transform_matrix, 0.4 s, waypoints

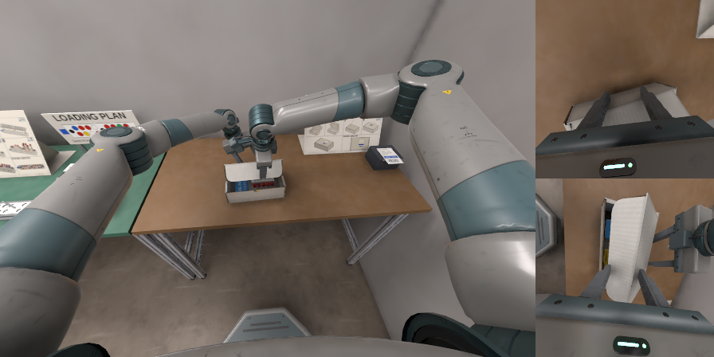R 635 -17 162, 34 2 -94, 94 5 34, 64. L 765 25 58, 3 -34 -94, 5 -94 34, 70. Base. Head -4 47. Camera 136 -6 645, 67 -5 -74, -7 -100 0
right matrix: -0.050 0.939 0.339 0.635 0.999 0.045 0.020 -0.017 0.003 0.340 -0.941 0.162; gripper: 0.064
left matrix: 0.999 0.047 0.025 0.765 0.053 -0.939 -0.340 0.025 0.007 0.341 -0.940 0.058; gripper: 0.070
base: 0.000 0.000 0.000
head: -0.070 0.828

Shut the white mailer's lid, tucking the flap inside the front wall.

right matrix: -0.050 0.938 0.344 0.642 0.999 0.046 0.018 -0.017 0.001 0.344 -0.939 0.118
left matrix: 0.999 0.044 0.021 0.764 0.048 -0.940 -0.338 0.026 0.005 0.339 -0.941 0.057
